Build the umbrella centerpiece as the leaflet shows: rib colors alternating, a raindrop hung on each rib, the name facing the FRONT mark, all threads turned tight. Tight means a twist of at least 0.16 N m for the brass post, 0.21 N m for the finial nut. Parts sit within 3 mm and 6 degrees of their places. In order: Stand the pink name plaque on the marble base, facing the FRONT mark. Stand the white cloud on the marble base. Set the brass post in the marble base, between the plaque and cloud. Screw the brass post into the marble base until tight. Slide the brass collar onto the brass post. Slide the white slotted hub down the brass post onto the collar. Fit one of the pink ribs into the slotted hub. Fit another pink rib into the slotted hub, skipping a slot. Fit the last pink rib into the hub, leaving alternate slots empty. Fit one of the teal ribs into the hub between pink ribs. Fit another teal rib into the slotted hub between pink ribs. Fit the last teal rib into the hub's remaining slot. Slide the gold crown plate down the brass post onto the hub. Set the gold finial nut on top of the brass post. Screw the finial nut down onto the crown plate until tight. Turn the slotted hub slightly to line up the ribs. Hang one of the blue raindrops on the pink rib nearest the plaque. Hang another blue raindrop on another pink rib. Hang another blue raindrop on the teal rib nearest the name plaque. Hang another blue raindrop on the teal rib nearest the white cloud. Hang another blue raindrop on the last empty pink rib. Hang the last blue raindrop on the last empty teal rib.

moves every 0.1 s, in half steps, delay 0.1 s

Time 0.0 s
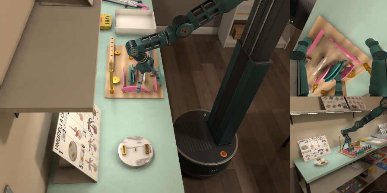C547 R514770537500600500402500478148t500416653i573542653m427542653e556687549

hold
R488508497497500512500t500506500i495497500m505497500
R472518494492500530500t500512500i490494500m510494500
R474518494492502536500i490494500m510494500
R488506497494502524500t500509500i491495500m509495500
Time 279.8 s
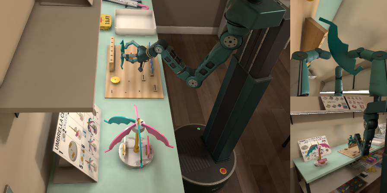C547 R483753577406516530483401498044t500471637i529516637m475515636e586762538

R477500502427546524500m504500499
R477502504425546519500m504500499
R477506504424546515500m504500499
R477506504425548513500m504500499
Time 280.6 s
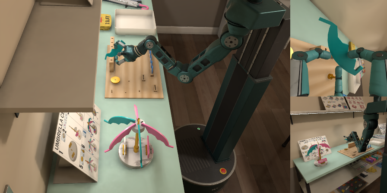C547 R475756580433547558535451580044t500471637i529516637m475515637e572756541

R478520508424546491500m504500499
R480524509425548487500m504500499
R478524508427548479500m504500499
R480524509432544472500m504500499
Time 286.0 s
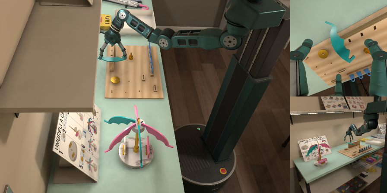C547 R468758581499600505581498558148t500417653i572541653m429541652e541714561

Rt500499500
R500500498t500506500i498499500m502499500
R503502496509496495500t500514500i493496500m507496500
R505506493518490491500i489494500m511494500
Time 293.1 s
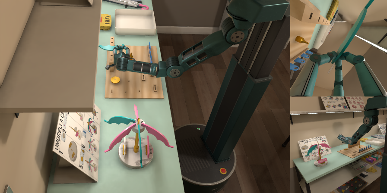C547 R480749583491500600500400500001t500486653i506503651m494503651e551732526

R502450500e498452500
R500452500e500452500
R500454500e498452500
R500452500e498452500
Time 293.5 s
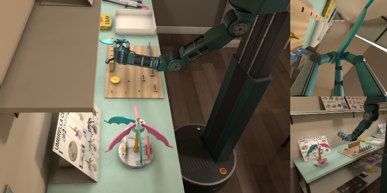C547 R480738583491500600500400500001t500486653i506503651m494503651e551722526

R500450500e498452500
R500452500e498454500
R500456500e500454500
R502454500e500454500
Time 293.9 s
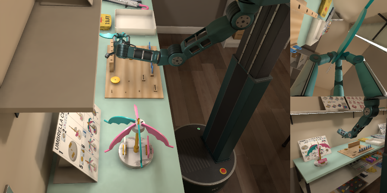C547 R480728583491500600500400500001t500486653i506503651m494503651e551713526

R502454500e500452500
R500452500e498452500
R500452500e498452500
R500456500e498452500
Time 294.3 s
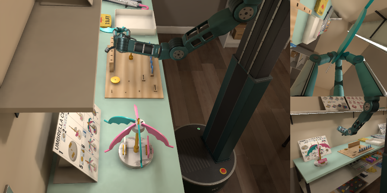C547 R480719583491500600500400500001t500486653i506503651m494503651e551703526

R500464500e500452500
R500474500e498464500
Re498480500
hold
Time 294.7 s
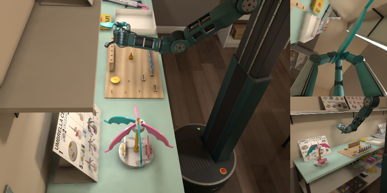C547 R480711583491500600501400500001t500486653i506503651m494503651e551694526

hold
R503490484499494504500
R506482467501484506500
R510474433503468505500
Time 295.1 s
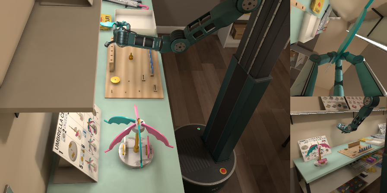C547 R480710582490500599501400500001t500486653i506503651m494503651e552694526

R515466405508456499500
R517462381512444490500
R520462374515438482500
R521466370521434475500
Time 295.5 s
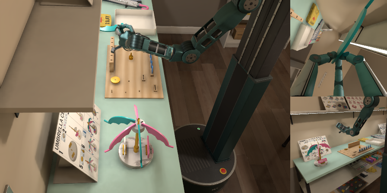C547 R482704564461497592501400497001t500486653i506503651m494503651e567706520

R523472372523434472500
R525476372528434468500
R527480371532434467500
R531488369537434466500
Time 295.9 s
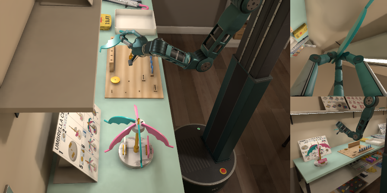C547 R485698537423497564486403479001t500486653i506503651m494503651e583713516

R533494370539432464500
R533502372543432465500
R533508372545432463500
R535518372549432464500
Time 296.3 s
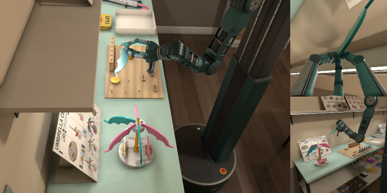C547 R492697509403507522482418446001t500486653i506503651m494503651e592716514

R534522374549434464500
R536532376551434462500
R538536377553434463500
R540542379556434461500
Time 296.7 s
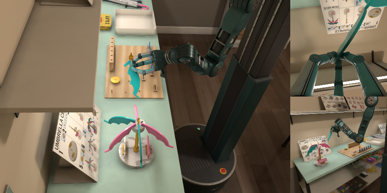C547 R499702482407532483496445416001t500486653i506503651m494503651e592715510

R541546381558436461500
R541550385560438460500
R540552389560440460500
R536552401558446458500
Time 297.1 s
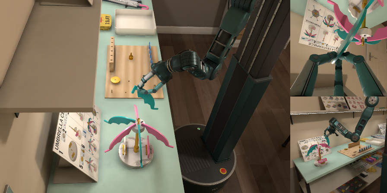C547 R508713457433566466527480406001t500486653i506503651m494503651e588711499

R531550414554454461500
R520544443540470470500
R509536471524484482500
R503520492
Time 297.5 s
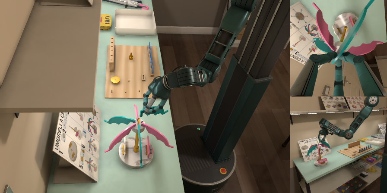C547 R516724440463591479553503416001t500486653i506503651m494503651e582702485

R502506500500498498500
hold
hold
hold
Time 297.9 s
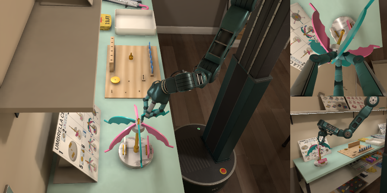C547 R516727439467593482556504417001t500486653i506503651m494503651e581701484

hold
R498504500500498502500
R498508500
R500512500500500502500
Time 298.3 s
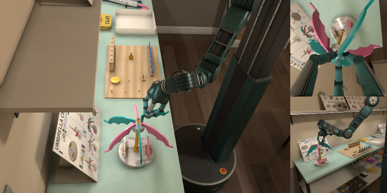C547 R516727439467592482556504417001t500486653i506503651m494503651e581701484

R500512500
R500514500
R500514500
R502518500
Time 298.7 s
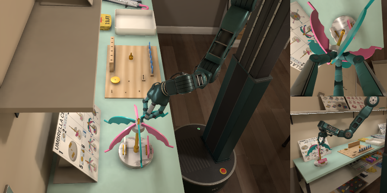C547 R516729439466592481556504417001t500486653i506503651m494503651e582702485

R500522500
R498524500
R496518499
R498510500
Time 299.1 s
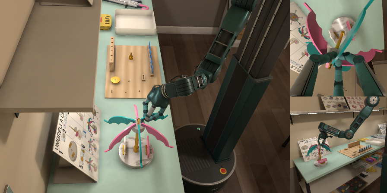C547 R516733439466592481556504417001t500486653i506503651m494503651e583703486

hold
hold
hold
hold
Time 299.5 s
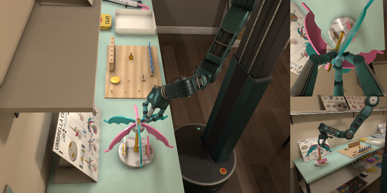C547 R516734439466592481556504417001t500486653i506503651m494503651e583703486

hold
R503500494500510500500
R503500492500518500500
R501498492500514500500
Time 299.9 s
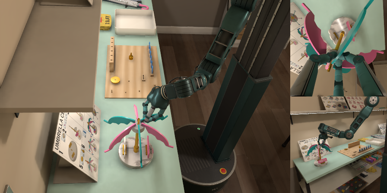C547 R516735439465592482554504416001t500486653i506503651m494503651e583702485

R501498496500506500500
hold
hold
hold
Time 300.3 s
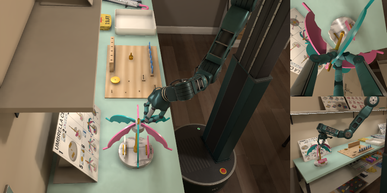C547 R517734438464592485549504413001t500486653i506503651m494503651e582701483

hold
R500500500500498500500
hold
hold
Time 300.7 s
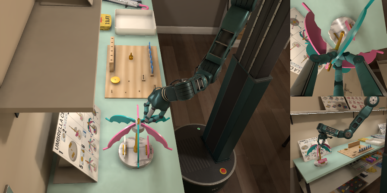C547 R517734438464592484549504413001t500486653i506503651m494503651e582701483

Rt500514493i486492491m515492490
Rt500505498i495497497m505497497
Rt500499500i501500500m499500500
R498502500t500499500i501501500
Rt500499500i502501500m499501500
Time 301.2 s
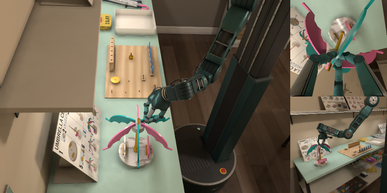C547 R517734438464592484549504413003t500485653i507504651m493504652e582701484

Rt500499499m498501499
Rt500495499i506503500m493504500
Rt500494499i507504501m490506500
Rt500496500i507504501m492505501
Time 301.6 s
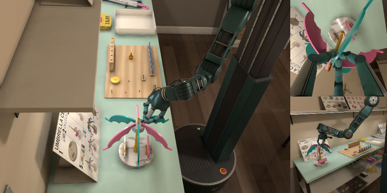C547 R516735438464592484549504413009t500482653i509505651m491505651e582701484

Rt500501500i505503501
R502496500m499501501
R506484503
R511472506
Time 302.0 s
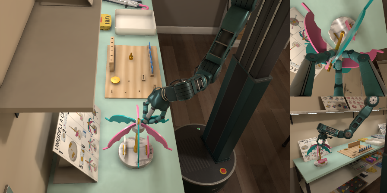C547 R516734438464592484549504413022t500480653i516509652m483510652e582701484

R513466508
R513466508
R507478505
hold
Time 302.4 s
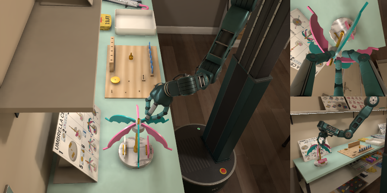C547 R519728440464592484549504413022t500481652i516509652m483510652e583701484

hold
hold
hold
R495486505502498500500t500497500i503502500m498501500
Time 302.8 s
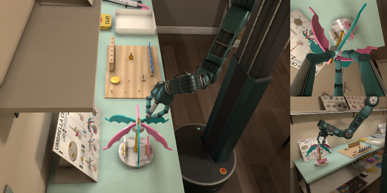C547 R519727440464592484549504413022t500481652i516510652m483510652e583701483

R485472514t500491500i508504500m493504500
R463458534504494499500t500486500i512507500m488507500
R439456556507490495500t500483500i515509500m485509500
R419466579509486494500t500486500i513507500m487508500
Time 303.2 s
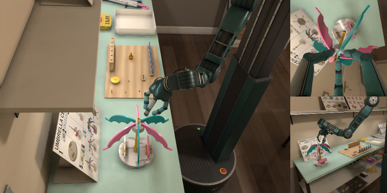C547 R516722443465592485551506414035t500473653i522513652m478513652e580700483

R412484594511484494500
R415504603511482494500
R420518606511484494500
R430530609511484494500
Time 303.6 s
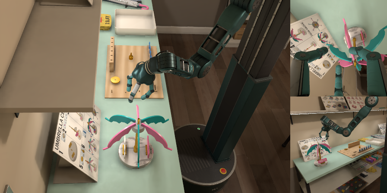C547 R499718461471595488561509421064t500459653i535520652m465520652e570699491

R436538610509484494500
R442544612508484491500
R446548612508486491500
R453550616507486493500
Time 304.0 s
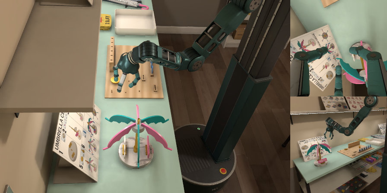C547 R486726483478597492570510429064t500459653i535520652m465520652e564700502

R459552617507486493500
R465552618508486491500
R469550618508486491500
R474550621506484491500
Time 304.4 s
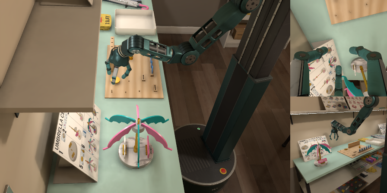C547 R477736507486599495578508437064t500459653i535520652m465520652e560700514

R480550622506484491500
R486548625506486491500
R492544625506486491500
R497540619503486492500
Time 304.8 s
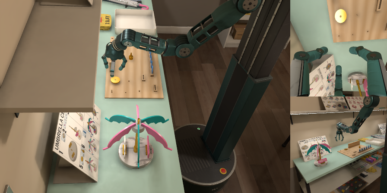C547 R473747533494600498584504447065t500459653i535520652m465520652e557698526

R502534606503488492500
R504524580503492494500
R503512549
R502506521500498498500
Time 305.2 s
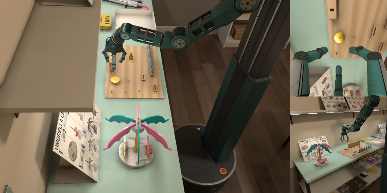C547 R473754554500600500589500454065t500459653i535520652m465520652e554695536

R499502506500498500500
hold
hold
hold
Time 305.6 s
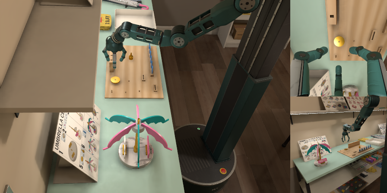C547 R473755557500600500589500455065t500459653i535520652m465520652e553694538

R502508500e500512498
R502522500e500526498
R500540498e500538500
R498552500e498542500
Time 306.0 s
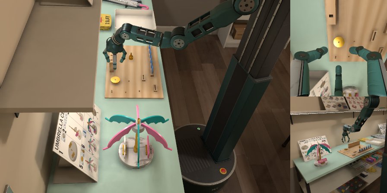C547 R473758557500600500589500455065t500459653i535520652m465520652e554697538

R498554500e498544500
R500550500e500546500
R500544500e500546500
R502544500e500546500
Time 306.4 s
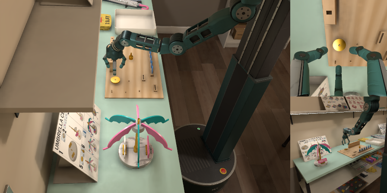C547 R473769557500600500589500455065t500459653i535520652m465520652e553706538

R500542500e500544500
R500538500e500544500
R500526500e500540498
hold
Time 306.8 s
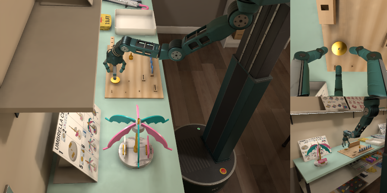C547 R473777557500600500589500455065t500459653i535520652m465520652e554715538

hold
hold
hold
hold
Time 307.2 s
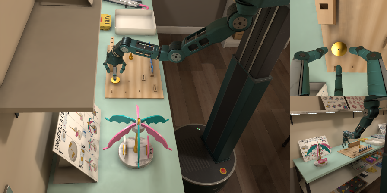C547 R473777557500600500589500455065t500459653i535520652m465520652e554718538

R502522500
R504544501
R506556501
R502552500
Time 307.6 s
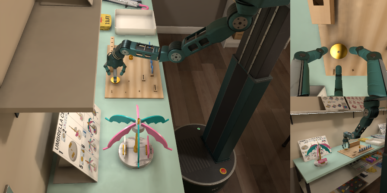C547 R473783557500600500589500455065t500459653i535520652m465520652e554718538

R500534500
R500516500
hold
hold
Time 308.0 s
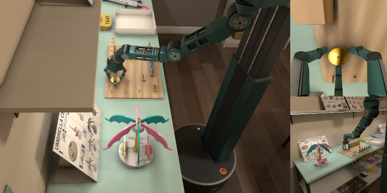C547 R473789557500600500589500455065t500459653i535520652m465520652e553716538

hold
Rt500503500i498499500m502499500
Rt500505500i496498500m504498500
Rt500505500
Rt500505500i496498500m504497500
Rt500505500i496498500m504498500
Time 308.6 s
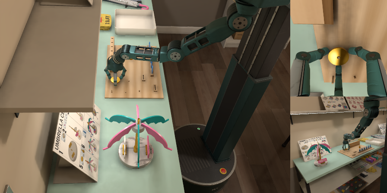C547 R474789557500600500589500455058t500463653i532519652m468519652e553716538

Rt500505500i496498500m504498500
Rt500502500i499499500m502499500
Rt500504498i494497498m506496498
Rt500508497i490494496m510494496
Rt500509497i488493496m512493496
R500498500
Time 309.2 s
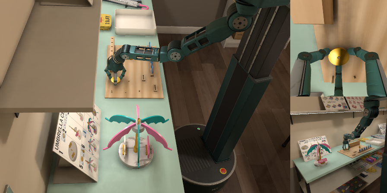C547 R474789557500600500589500455052t500466652i530517652m470517652e553717538

R500488500i490494497
R500478500
R500462500
R500452500
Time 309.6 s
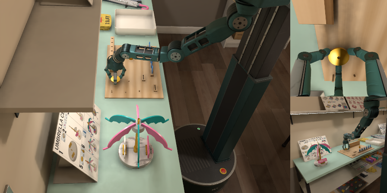C547 R474787557500600500589500455051t500467652i530517652m471517652e553717538

R498454500
R500466500
R500482500
R500494500
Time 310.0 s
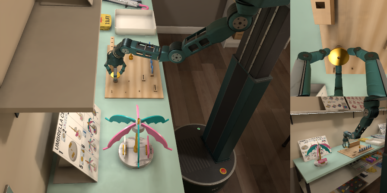C547 R474779557500600500589500455051t500467652i530517652m471517652e554718538

hold
hold
R498490489501500504500
R496478475502498511500
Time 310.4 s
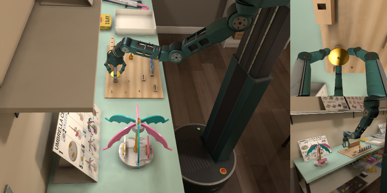C547 R474778557500600500589500455051t500467652i530517652m471517652e554718538

R493460450503494517500
R491444427505490519500
R490432407503486517500
R492428397501486514500
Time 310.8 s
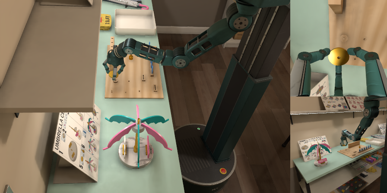C547 R472769546488599502591512460051t500467652i530517652m471517652e559723533

R495428393501486514500
R497430392500486512500
R501430391498486510500
R506430387497486508500
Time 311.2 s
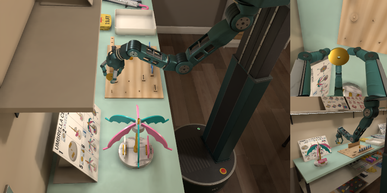C547 R470754524478598501593521469051t500467652i530517652m471517652e561725524

R512434388497486506500
R514438387497486504500
R520440386498486502500
R524442386496486501500
